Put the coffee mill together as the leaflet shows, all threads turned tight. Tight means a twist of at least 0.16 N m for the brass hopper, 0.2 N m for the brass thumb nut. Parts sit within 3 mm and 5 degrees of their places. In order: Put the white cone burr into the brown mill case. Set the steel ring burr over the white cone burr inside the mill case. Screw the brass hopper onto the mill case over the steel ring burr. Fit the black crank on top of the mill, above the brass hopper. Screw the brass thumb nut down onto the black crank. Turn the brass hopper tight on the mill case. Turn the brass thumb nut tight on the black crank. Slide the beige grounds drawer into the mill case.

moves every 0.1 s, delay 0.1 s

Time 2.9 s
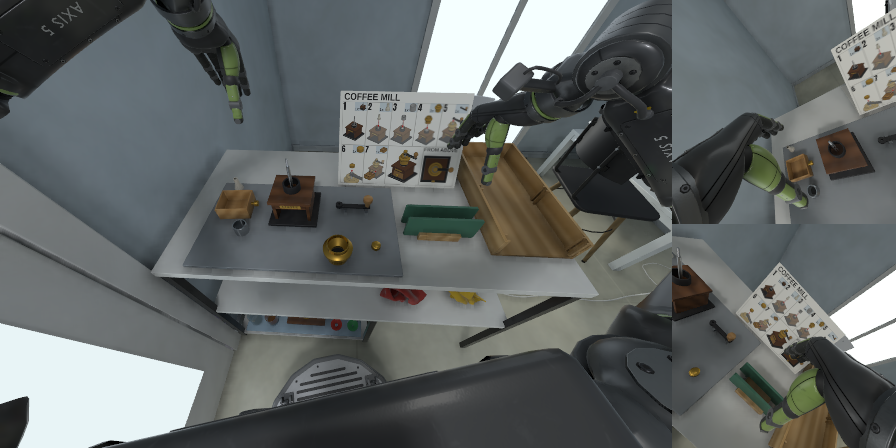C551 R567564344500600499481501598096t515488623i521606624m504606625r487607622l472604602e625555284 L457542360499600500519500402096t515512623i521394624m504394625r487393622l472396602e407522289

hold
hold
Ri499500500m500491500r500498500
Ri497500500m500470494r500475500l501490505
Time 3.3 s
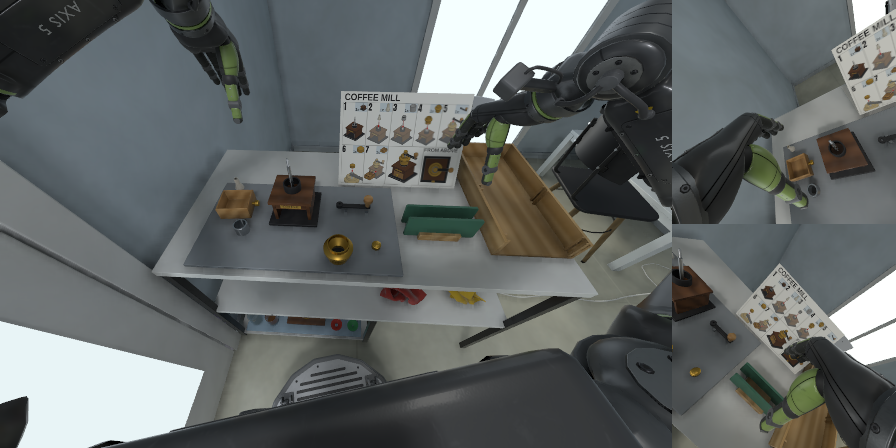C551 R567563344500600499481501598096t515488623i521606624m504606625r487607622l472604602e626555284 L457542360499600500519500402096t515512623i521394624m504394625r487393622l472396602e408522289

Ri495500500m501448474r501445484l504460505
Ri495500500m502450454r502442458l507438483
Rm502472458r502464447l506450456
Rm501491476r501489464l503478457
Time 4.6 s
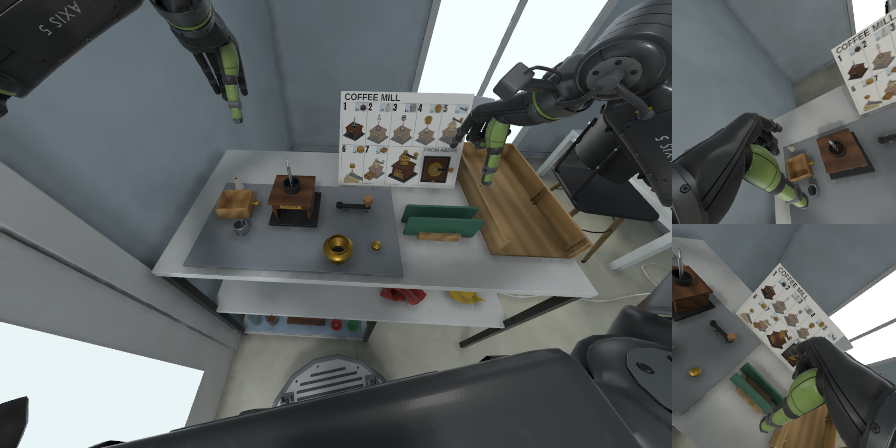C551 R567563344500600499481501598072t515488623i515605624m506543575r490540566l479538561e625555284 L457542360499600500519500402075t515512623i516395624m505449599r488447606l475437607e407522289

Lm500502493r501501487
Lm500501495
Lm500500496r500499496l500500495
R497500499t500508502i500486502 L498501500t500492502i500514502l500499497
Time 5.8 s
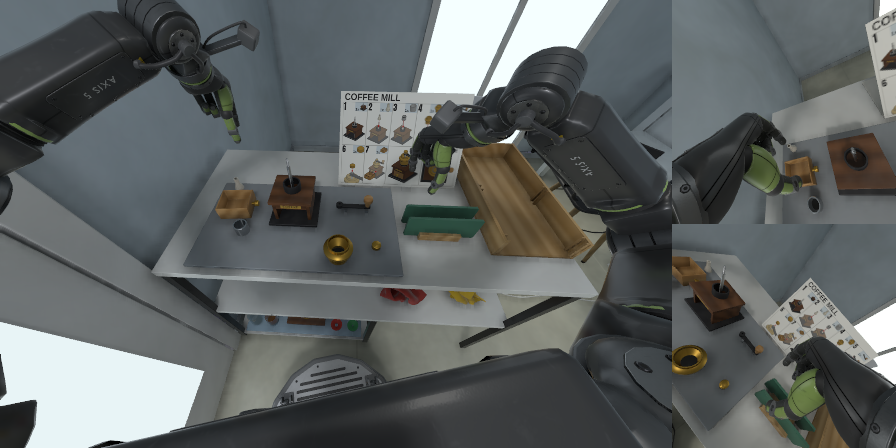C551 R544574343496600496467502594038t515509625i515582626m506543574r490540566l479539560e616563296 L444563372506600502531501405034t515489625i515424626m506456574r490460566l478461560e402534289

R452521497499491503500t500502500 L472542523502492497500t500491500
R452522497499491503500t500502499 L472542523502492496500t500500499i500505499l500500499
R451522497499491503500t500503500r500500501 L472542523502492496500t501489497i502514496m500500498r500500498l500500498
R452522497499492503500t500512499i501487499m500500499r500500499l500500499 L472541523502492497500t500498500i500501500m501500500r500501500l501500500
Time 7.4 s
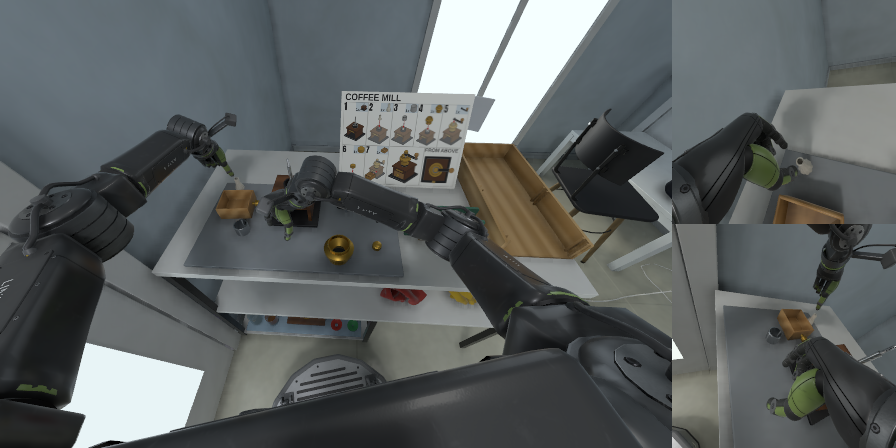C551 R463613337488598484424501565035t515512625i515581626m506543574r490540566l478539560e560588315 L414610400517598512559500419017t515476625i515431626m506456574r490460566l479461560e414558297

hold
R500500499
hold
hold
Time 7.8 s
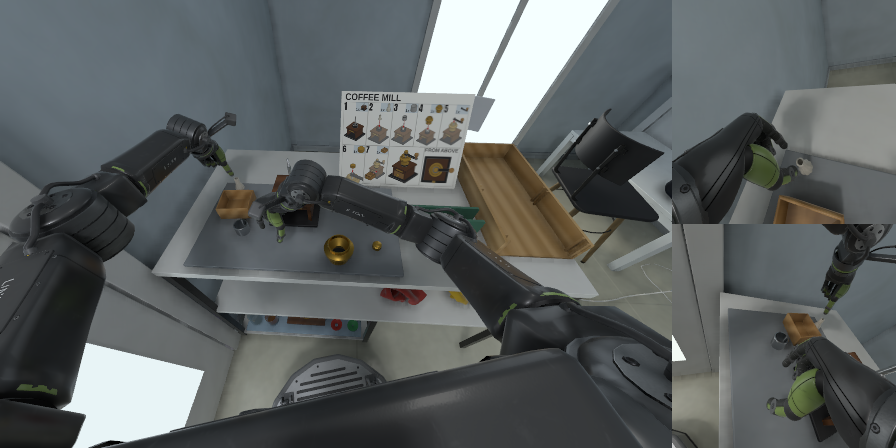C551 R459615337487598484422500563035t515512625i515581626m506543574r490540566l478539560e557589315 L414610400517598512559500419017t515476625i515431626m506456574r490460566l479461560e415558297

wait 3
R501498499 L502497498
R502497499 L502496497
hold
hold
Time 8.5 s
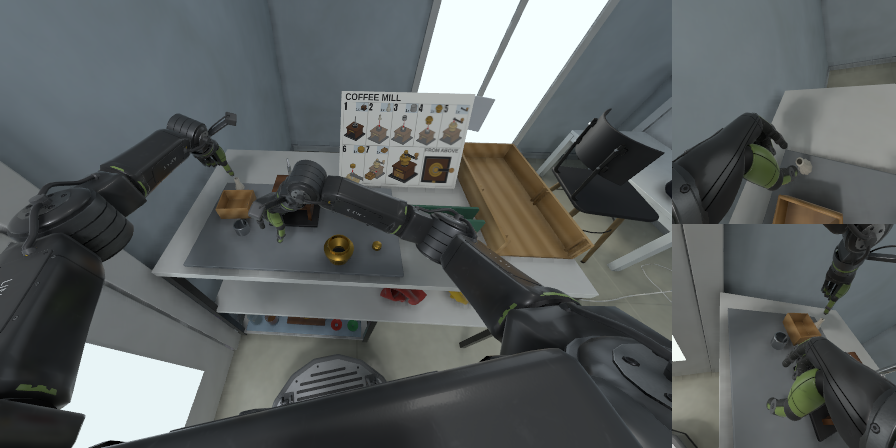C551 R460614337487598484422500563035t515512625i515581626m506543574r490540566l478539560e557589315 L414610400517598512559500419017t515476625i515431626m506456574r490460566l479461560e414558296

hold
L504508500
L506516501
L506520500
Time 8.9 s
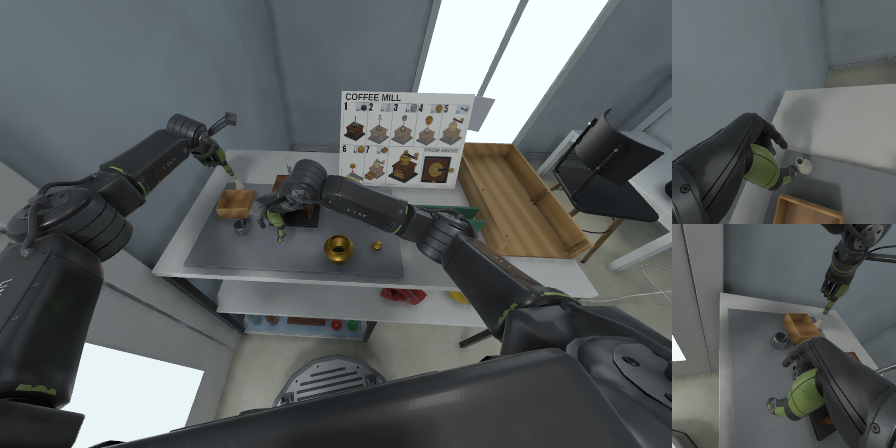C551 R460614337487598484422500563035t515512625i515581626m506543574r490540566l478539560e557589315 L415611400517598513559500419017t515476625i515431626m506456574r490460566l479461560e415559297

L504519499t500493500i500506500
L502517499
L502513499t500493500i500506500
L502507498t500494500i501506500
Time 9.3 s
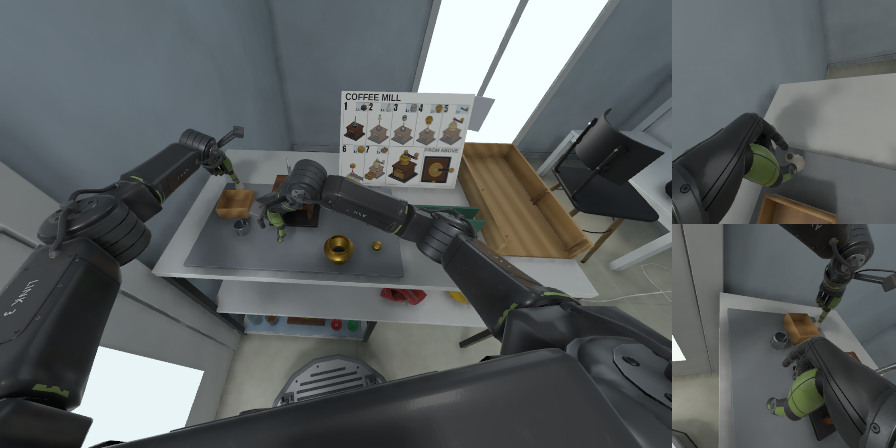C551 R460614337487598484422500563035t515512625i515581626m506543574r490540566l478539560e557589315 L416620401517598512559500419010t515471625i515435626m506456574r490460566l479461560e419563298

L501501498t500494500i501506500
Lt500494500
Lt500495498i500505498r500500499l500500499
Lt501490496i501510496m500500498r500500498l500500498
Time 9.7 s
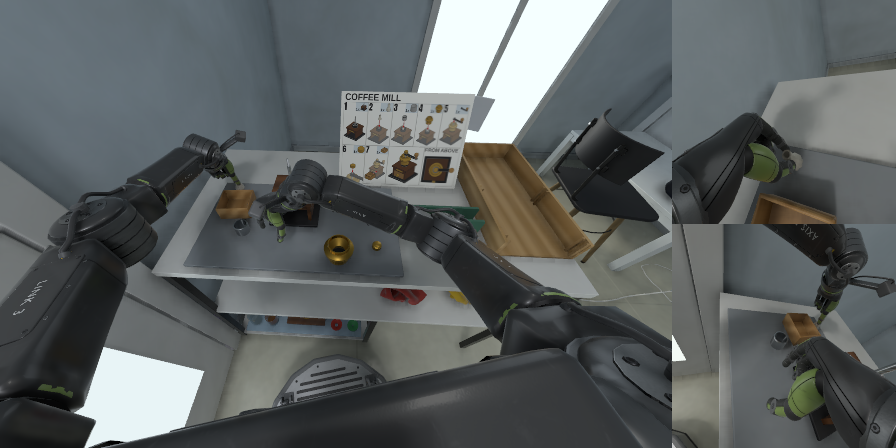C551 R460614337487598484422500563035t515512625i515581626m506543574r490540566l478539560e557589315 L416622401517598513559500419004t515466626i516439626m506456574r490460566l479461560e420564298

Lt501486495i502514495m500500497r500500497l500500497
Lt501486495m500500497r500500497l501500497
Lm500500497r500500497
Lm500500497r500500497l501499498
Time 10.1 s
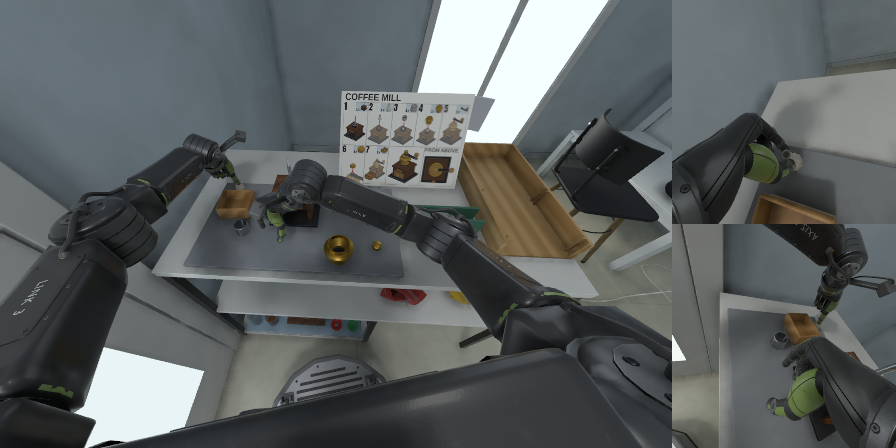C551 R460614337487598484422500563035t515512625i515581626m506543574r490540566l478539560e557589315 L416622401517598512559500419002t515465625i516441625m506456572r490460563l479461557e420564298

Lm500500497r500500497l500500498
hold
Lm500500497r500500497l500500498
hold
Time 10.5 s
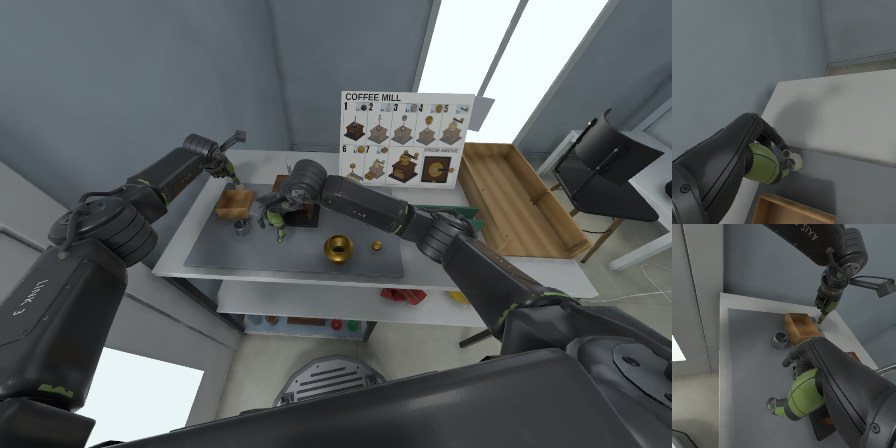C551 R460614337487598484422500563035t515512625i515581626m506543574r490540566l478539560e557589315 L416622401517598512559500419002t515465624i516440626m507456568r491460560l479460554e420564298

L501494498m500500497l500499498
L501489498500501501500m500500497r499499498l500499498
L502481497
L506474496500503500500
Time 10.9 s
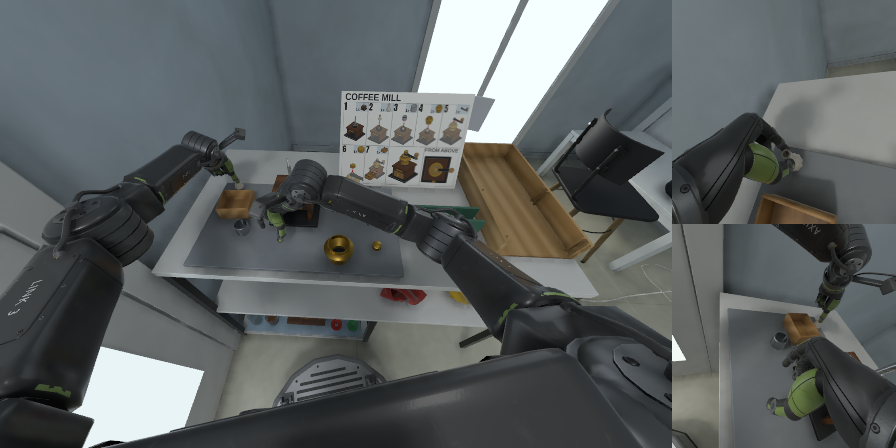C551 R460614337487598484422500563035t515512625i515581626m506543574r490540566l478539560e557589315 L416619400517598512558500419002t515465624i516440626m507456564r490460557l478459552e419563298

L515467492500507500500t501488496m500499498r500498499l500499499
L524462488500511500500
L528458485500514499500
L530456485500515499500
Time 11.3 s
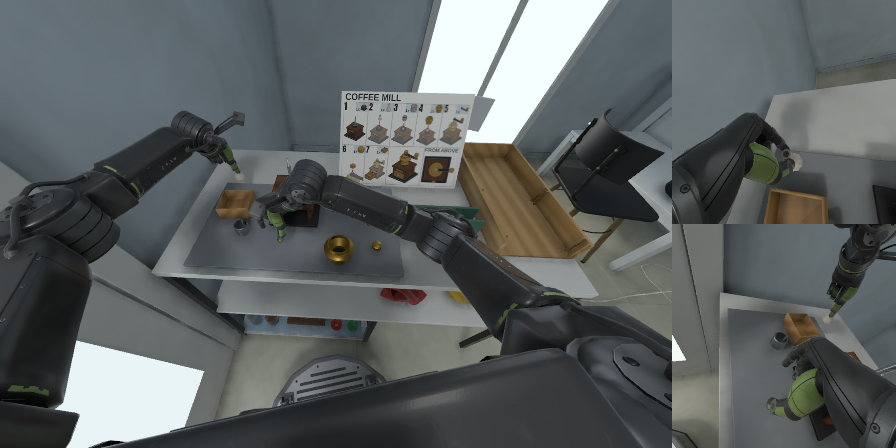C551 R460614337487598484422500563035t515512625i515581626m506543574r490540566l478539560e557589315 L423605397518598510548501412003t515465624i516440626m507455562r490458556l478458551e411557295

L530456485500515500500
L530456485500515500500
L531455485500515500500
L531456485499514500500
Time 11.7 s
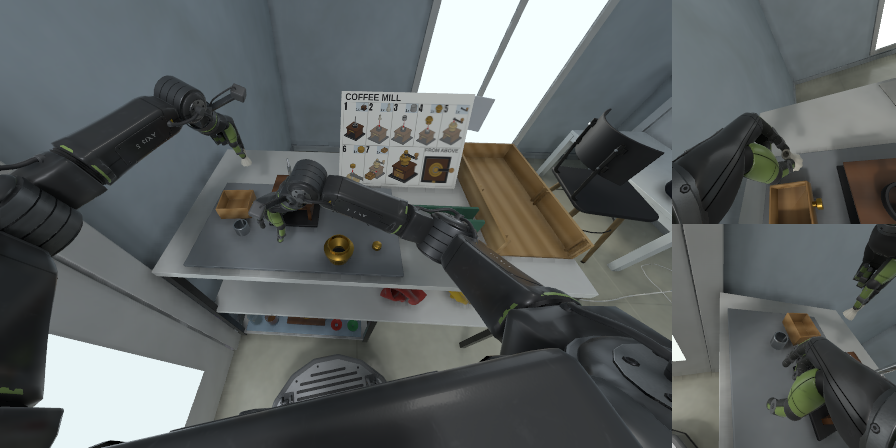C551 R460614337487598484422500563035t515512625i515581626m506543574r490540566l478539560e557589315 L436587390520598506527501404003t515465624i516440626m507455562r490458556l478458551e405549292

L532459484499514499500
L534465483500515499500
L538475481500515500500
L542484480500514500500
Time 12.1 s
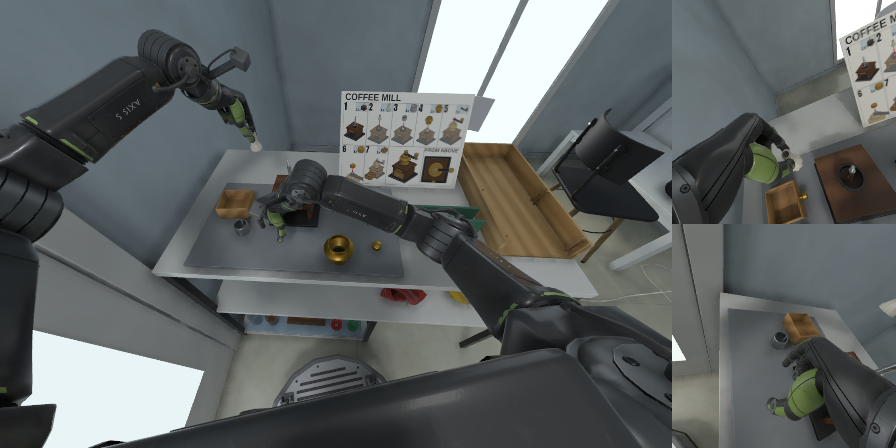C551 R460614337487598484422500563035t515512625i515581626m506543574r490540566l478539560e557589315 L450571383521598502506501400003t515465624i516440626m507455562r490458556l478458551e406542292

L542492480500513500500
L536497482500511500500
L525503487500508499500
R500499499 L515506492500505499500
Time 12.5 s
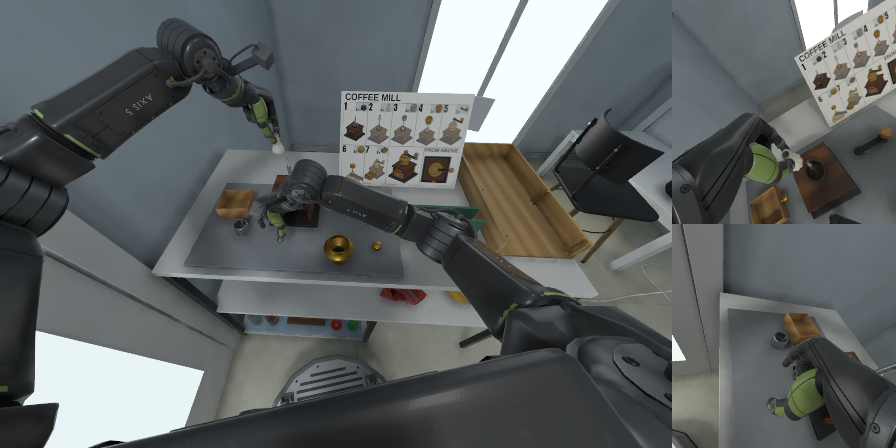C551 R460614337487598484422500563035t515512625i515581626m506543574r490540566l478539560e557589315 L466568376520598498488501401003t515465624i516440626m507455562r490458556l478458551e408541293

L507504496500503500500
hold
hold
hold
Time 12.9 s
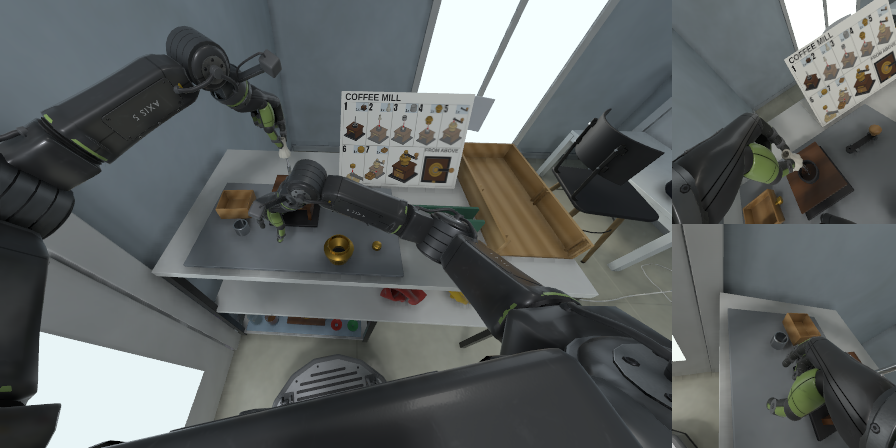C551 R460614337487598484422500563035t515512625i515581626m506543574r490540566l478539560e557589315 L469570374520598497484501401003t515465624i516440626m507455562r490458556l478458551e408542294

hold
hold
hold
L500500499
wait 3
L501499499
L502501499502500500500
L503503498503500500500
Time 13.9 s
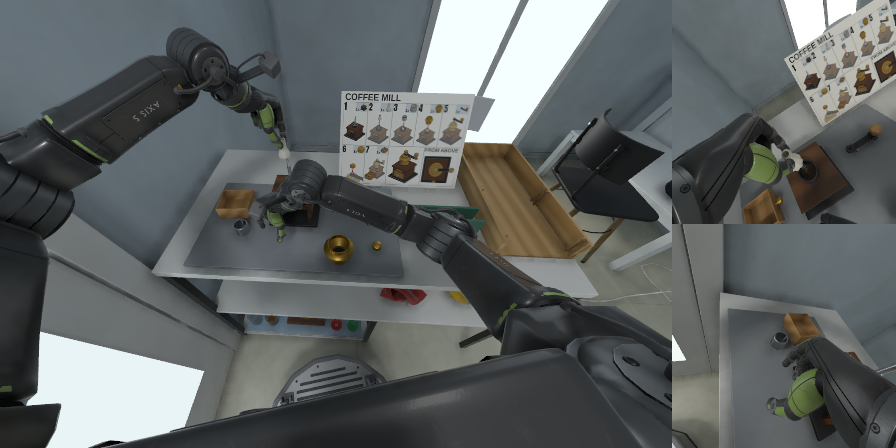C551 R460614337487598484422500563035t515512625i515581626m506543574r490540566l478539560e557589315 L469571374520598497484501401003t515465624i516440626m507455562r490458556l478458551e408542294

L503503498503500499500
L502502499503500499500
L501503499
L501503499
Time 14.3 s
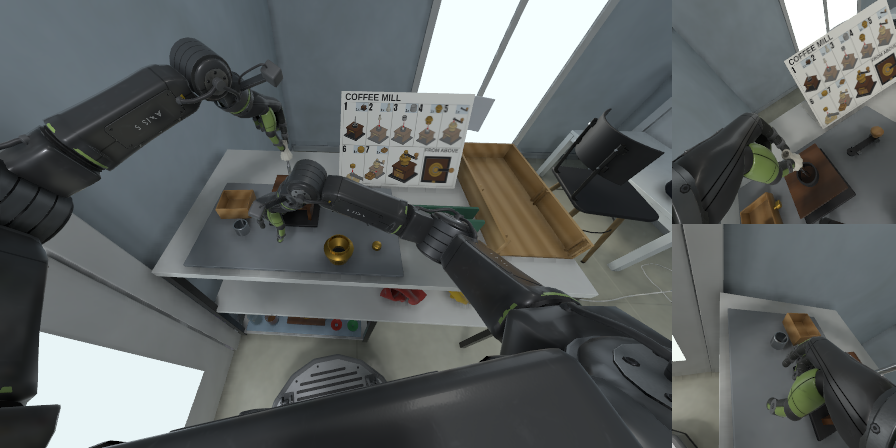C551 R460614337487598484422500563035t515512625i515581626m506543574r490540566l478539560e557589315 L470572375521598502484505401003t515465624i516440626m507455562r490458556l478458551e407544293

L501503499
L501504499
L500504498
L500502498
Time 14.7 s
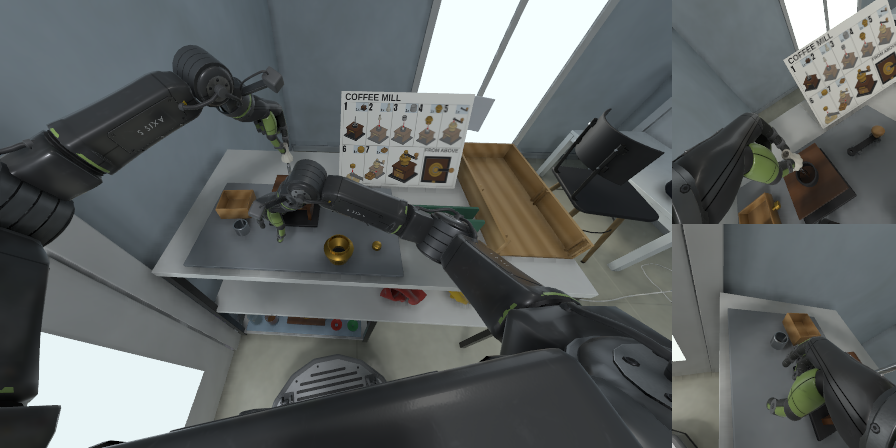C551 R460614337487598484422500563035t515512625i515581626m506543574r490540566l478539560e557589315 L470574375521598502484505401003t515465624i516440626m507455562r490458556l478458551e406545293

hold
L501499499
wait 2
L501508499
L501519499
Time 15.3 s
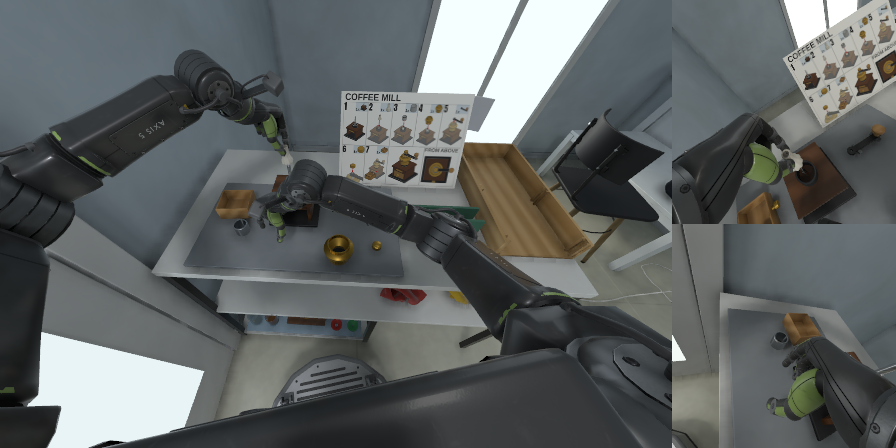C551 R460614337487598484422500563035t515512625i515581626m506543574r490540566l478539560e557589315 L470575374521598502484505401003t515465624i516440626m507455562r490458556l478458551e406546293

L501529499
L500534499
L500531498
L500526498
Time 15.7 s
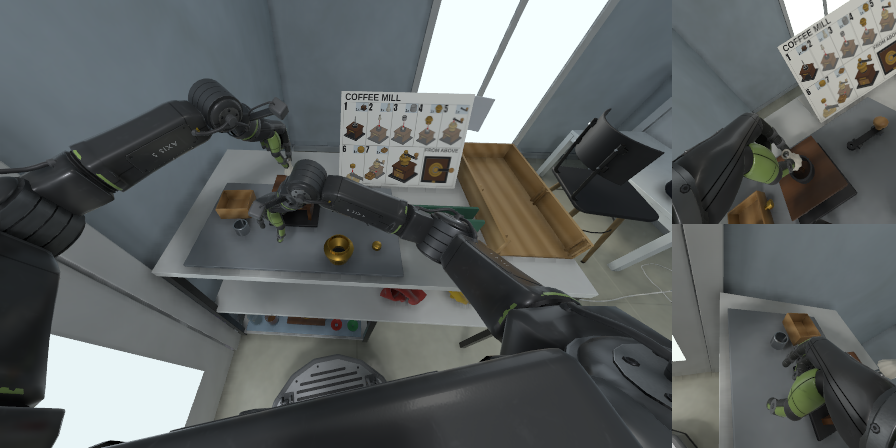C551 R460614337487598484422500563035t515512625i515581626m506543574r490540566l478539560e557589315 L470587375521598502484505401003t515465624i516440626m507455562r490458556l478458551e405551292

L501520497
L501515497
L501512498
L501510498t502490497i503515495r500499500
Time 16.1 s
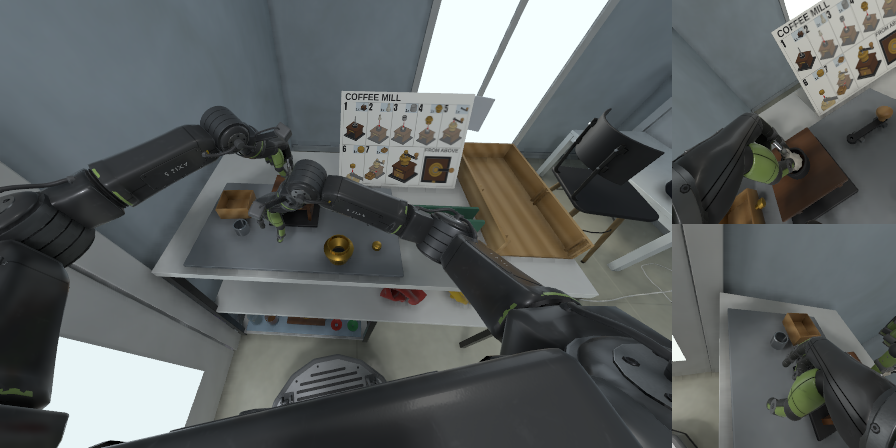C551 R460614337487598484422500563035t515512625i515581626m506543574r490540566l478539560e557589315 L470596374521598502484506401002t515464624i515439626m507455562r490458556l478458551e405556291

L501506498
hold
hold
hold
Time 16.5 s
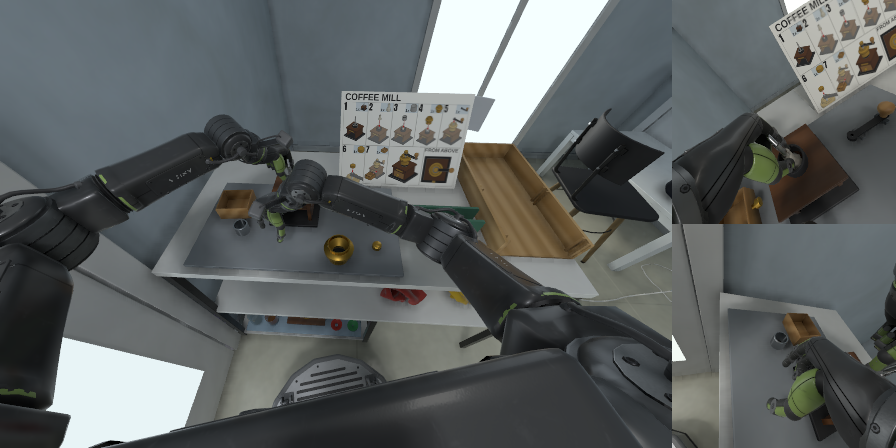C551 R460614337487598484422500563035t515512625i515581626m506543574r490540566l478539560e557589315 L470599375521598502484506401002t515464624i517440626m507455562r490457556l478458551e405557291

Lt501495499i501508498
Lt499500500i500501500
Lt500502500i500498500
Lt500504500i499496500
Lt501511500i500491499m500500502r500501502l500501501
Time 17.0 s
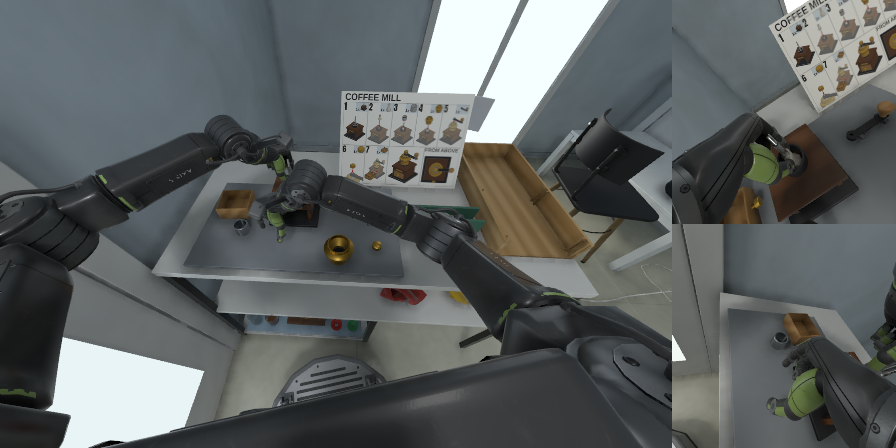C551 R460614337487598484422500563035t515512625i515581626m506543574r490540566l478539560e557589315 L470599374521598502484505401005t514466624i516437626m507455562r490457556l478458551e405557291

Li499491499m500503504r500500504l501503503
Lt500507500i499495499m500501508r500501503l500501504
Li499499500m500502508r500502506l500501503
Lm500500506r500502505l500501505
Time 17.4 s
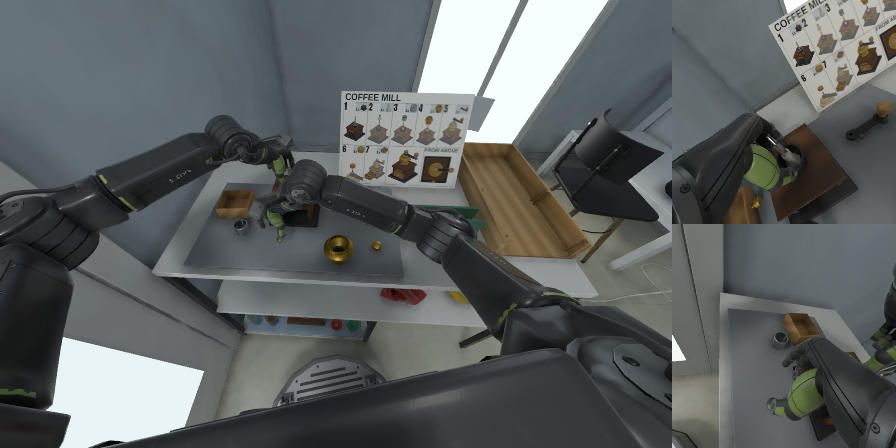C551 R460614337487598484422500563035t515512625i515581626m506543574r490540566l478539560e557589315 L470599374521598502484505401018t515476624i515429625m507457569r490458560l478460554e405557292

Li500501500m499500504r500501505
Lr500500502l501500504
Lr500500502
Lm500499501
hold
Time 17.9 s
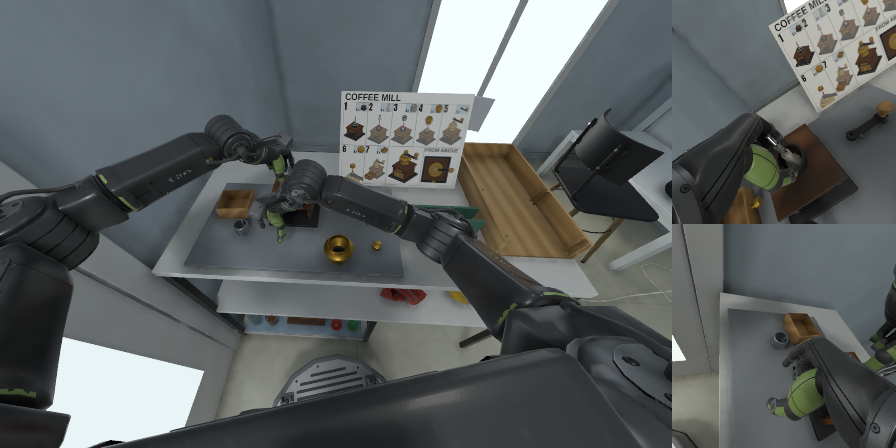C551 R460614337487598484422500563035t515512625i515581626m506543574r490540566l478539560e557589315 L470599374521598502484505401019t515477624i515429625m506457574r490460566l479461560e405557292

L499494499
L497484500
R497499501 L493472500500500501500
R490499504e493489506 L488462501500499501500
R481499508e485484509 L481456501500498502500
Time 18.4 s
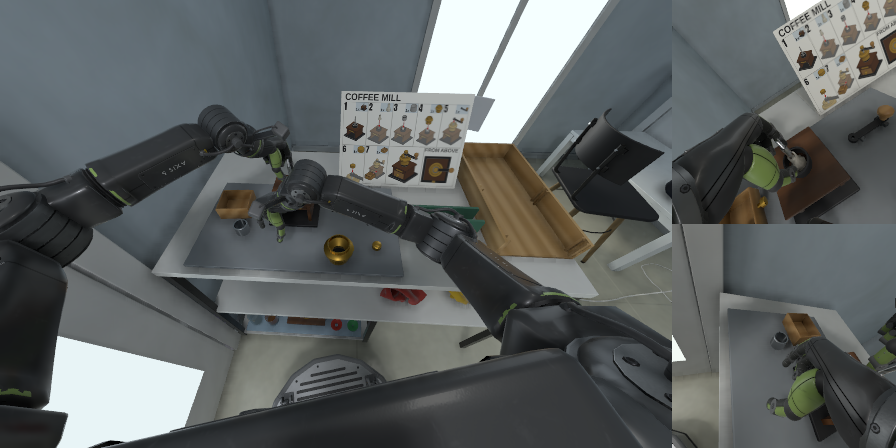C551 R459614338487598484422500563035t515512625i515581626m506543574r490540566l478539560e557588315 L468593375521598502484505401019t515477624i515429625m506456574r490460566l479461560e404554291

R472498512e476480509 L473455501499497504500
R465499515e468480506 L468456502499496505500
R461498519 L466455502499496505500
R462499517e458482499 L466456501499496505500
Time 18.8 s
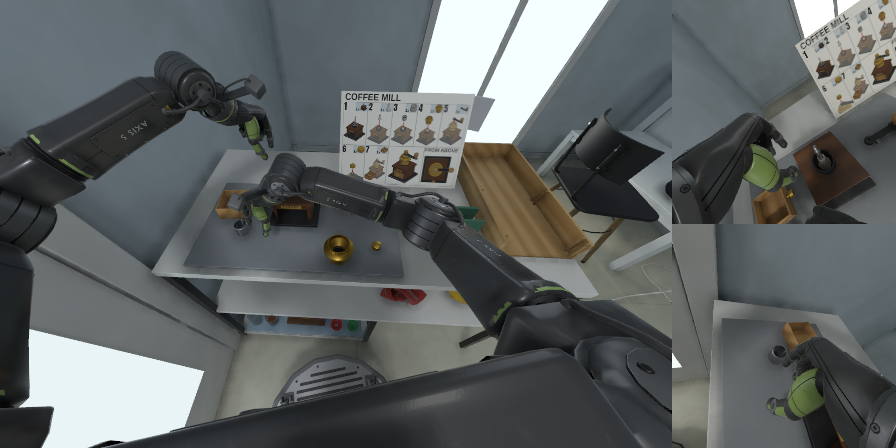C551 R448614343487598484422501563035t515512625i515581626m506543574r490540566l478539560e547580318 L457574375516599502488504401019t515477624i515429625m506456574r490460566l479461560e402544290

R466498514e463477499 L467455501499496506500
R475498512e471479498 L468455501499496506500
R484498509e479486497 L468455501499495506500
R491499505e487492497 L470457501499495505500
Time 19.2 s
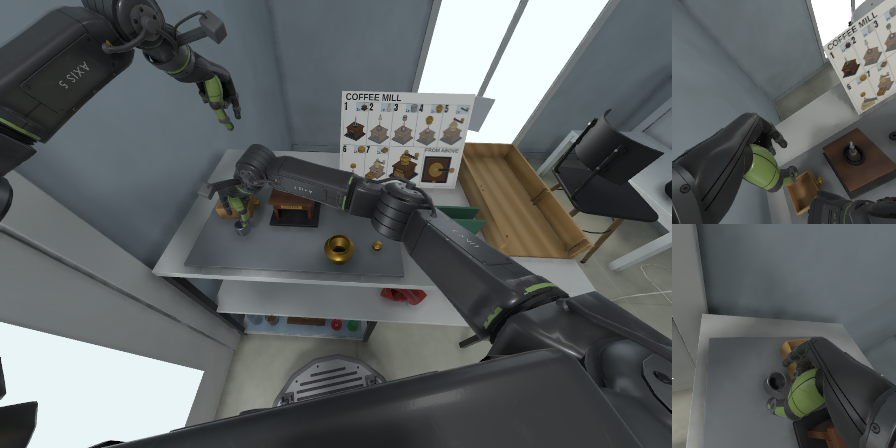C551 R432614350488598484422501563035t515512625i515581626m506543574r490540566l478539560e529570317 L440553376507600501495501400019t515477624i515429625m506456574r490460566l479461560e403531288

L474463501499496505500
R500498499500500501500 L479470501500497504500
R502499499 L485479500500498503500
L492488499
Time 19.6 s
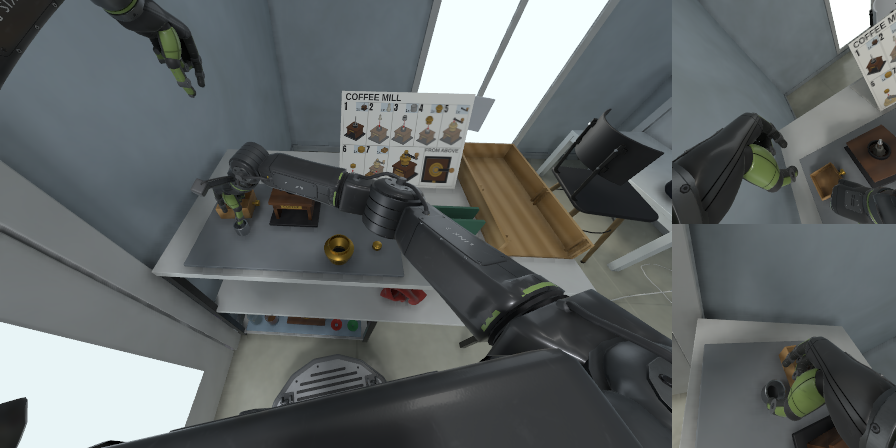C551 R430614351487598484422500563035t515512625i515581626m506543574r490540566l478539560e528569317 L429540377502600500500500400019t515477624i515429625m506456574r490460566l479461560e405524288

L498494499
L501498499500500501500
hold
hold
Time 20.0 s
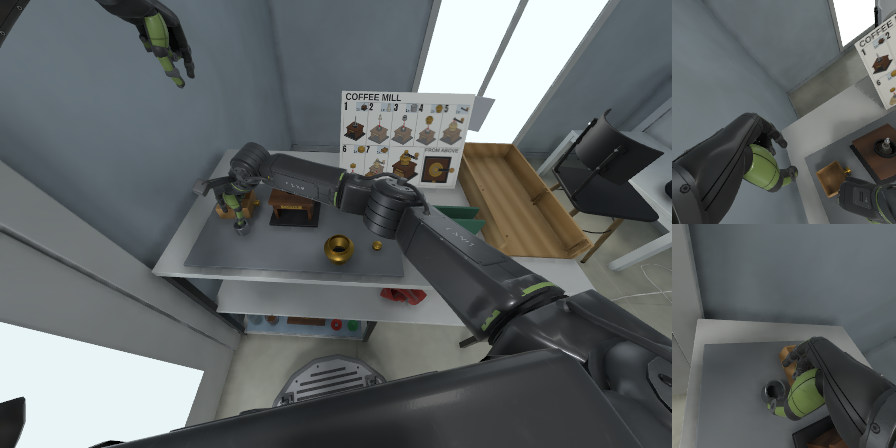C551 R430614351487598484422500563035t515512625i515581626m506543574r490540566l478539560e528569317 L427537377500600500501500400019t515477624i515429625m506456574r490460566l479461560e407522288

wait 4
L502499499
hold
hold
hold
R503507500e500500500
R505516502e501499501
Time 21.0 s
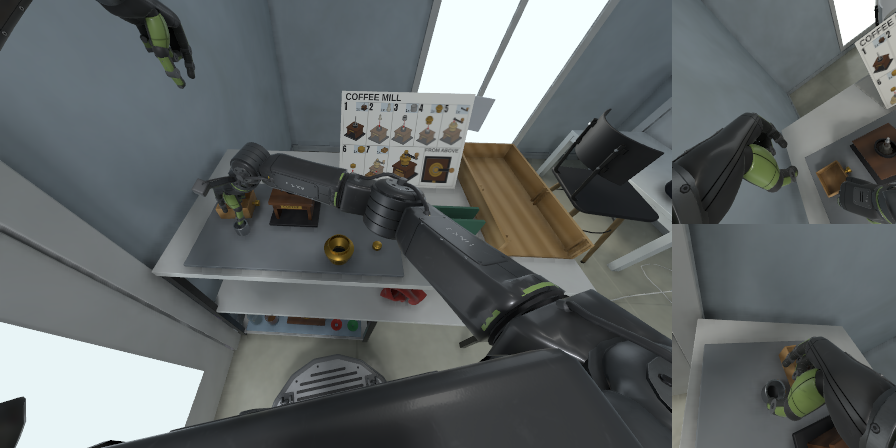C551 R430615351487598484422500563035t515512625i515581626m506543574r490540566l478539560e528569317 L427537377500600500501500400019t515477624i515429625m506456574r490460566l479461560e407522288

R506519503e502499501
R505518501t500507500i500495500
R503516500e498500499
R502513499i500495500e497497500
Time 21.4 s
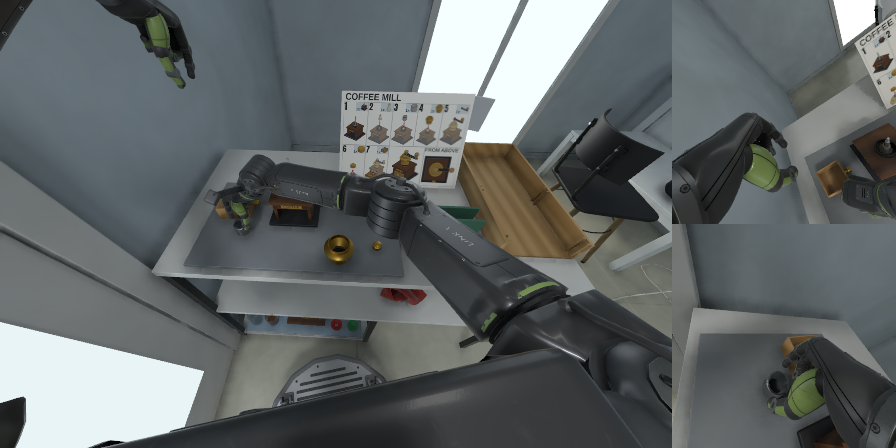C551 R432623352487598484422500563031t515515625i515578626m506543574r490540566l478539560e529570318 L427537377500600500501500400019t515477624i515429625m506456574r490460566l479461560e407522288

R501506499t500504500i500495500e497497500
Rt500504500i500495500
Rt500504500i500495500
Rt500501500i500498500
